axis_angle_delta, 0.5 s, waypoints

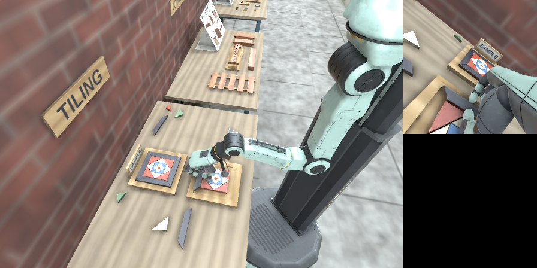R 445 -212 24, 0 0 -100, 72 -69 0, 8, tips 22 36 129, 24 73 132, 8 54 76, -14 51 67. Base. Camera 712 267 894, -34 -59 -74, -87 50 0

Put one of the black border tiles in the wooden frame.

position: -0.1 0.2 -0.1; gripper: 0.0; thumb: 0.0 0.4 -0.2; index: 0.0 -0.4 -0.1; middle: 0.0 0.0 0.0; ring: 0.0 0.0 0.0
base: 0.0 0.0 0.0
